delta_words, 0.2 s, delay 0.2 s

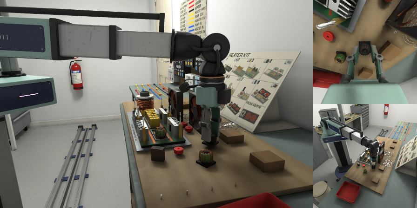R 143 222 547, 1 100 0, 71 -1 71, 32. Base. Camera 276, -1 24 97, 100 3 0

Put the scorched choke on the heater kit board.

R down 10 near 1 tipleft 1 close 12 B500500500
